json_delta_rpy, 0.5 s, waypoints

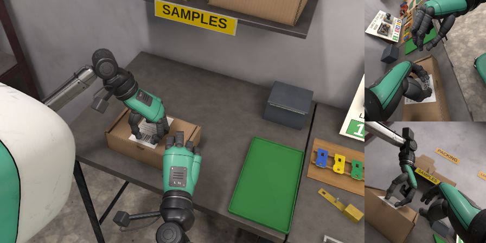R 469 -32 974, 81 30 -49, 46 18 87, 15, tips 15 32 124, 24 62 126, 6 62 125, -10 40 66, -21 39 60. L 504 66 931, -3 9 -100, -30 95 9, 24, tips 15 -27 124, 23 -65 125, 6 -66 125, -10 -40 66, -22 -39 59. Base. Camera 36 -227 1549, 64 27 -71, 42 -91 3

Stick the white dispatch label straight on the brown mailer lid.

{"right": {"position": {"x": 0.8, "y": 0.5, "z": 0.2}, "rotation": {"roll": 0.0, "pitch": 0.0, "yaw": 0.5}, "thumb": {"thumb_x": -0.1, "thumb_y": 0.1, "thumb_z": 0.0}, "index": {"index_x": 0.0, "index_y": 0.1, "index_z": 0.0}, "middle": {"middle_x": 0.0, "middle_y": 0.1, "middle_z": 0.0}, "ring": {"ring_x": 0.0, "ring_y": -0.1, "ring_z": -0.1}, "little": {"little_x": 0.4, "little_y": 0.5, "little_z": -0.4}}, "left": {"position": {"x": -0.4, "y": 1.6, "z": -7.7}, "rotation": {"roll": -7.8, "pitch": -2.1, "yaw": 0.2}, "grip": 0.26, "thumb": {"thumb_x": -0.3, "thumb_y": -0.4, "thumb_z": 0.3}, "index": {"index_x": 0.1, "index_y": -1.8, "index_z": 0.4}, "middle": {"middle_x": 0.1, "middle_y": -1.3, "middle_z": 0.1}, "ring": {"ring_x": 0.0, "ring_y": 0.0, "ring_z": -0.2}, "little": {"little_x": 0.2, "little_y": 0.0, "little_z": 0.0}}}
